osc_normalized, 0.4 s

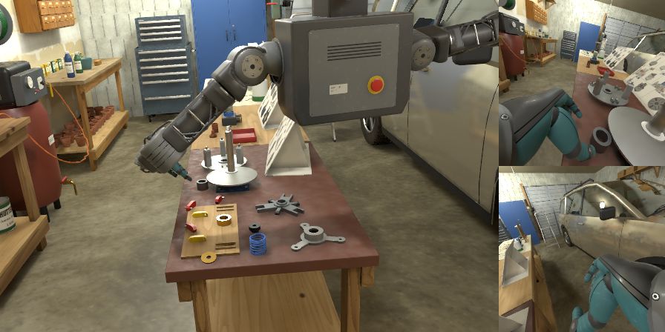R 509 -393 316, 56 36 -75, 53 -85 0, 34, tips 15 13 110, 16 81 111, 6 44 75, -10 40 66. L 501 402 68, 6 -70 -71, -100 -8 0, 38, tips 15 -11 124, 15 -83 125, 6 -43 75, -10 -40 66. Base. Camera -1190 549 704, 91 -21 -34, -25 -97 -6

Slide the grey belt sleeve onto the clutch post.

[0.000, 0.000, 0.000, 0.003, -0.004, -0.003, 0.30, 0.000, 0.000, 0.000, 0.000, 0.000, 0.000, 0.000, 0.000, 0.000, 0.000, 0.000, 0.000, 0.009, -0.082, -0.054, 0.000, 0.000, 0.000, 0.20, 0.000, 0.000, 0.000, 0.000, 0.000, 0.000, 0.000, 0.000, 0.000, 0.000, 0.000, 0.000, 0.000, 0.000, 0.000]
